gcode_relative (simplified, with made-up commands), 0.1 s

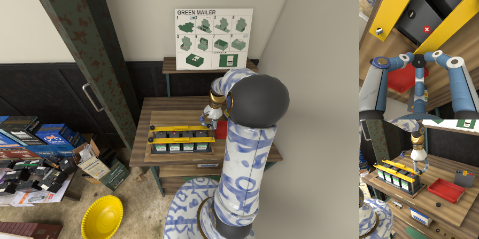R 475 -36 990, -1 0 -100, 98 19 -1, 21, tips 0 -18 146, 17 9 146, -15 10 146. Base. Camera 19 148 1549, 67 -3 -74, -4 -100 0

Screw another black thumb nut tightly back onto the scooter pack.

G91 G1 X0.3 Y0.1 Z-0.1 A0.0 B-0.1 C-12.3 S6.2
M100 (index) -0.8 1.0 -0.4
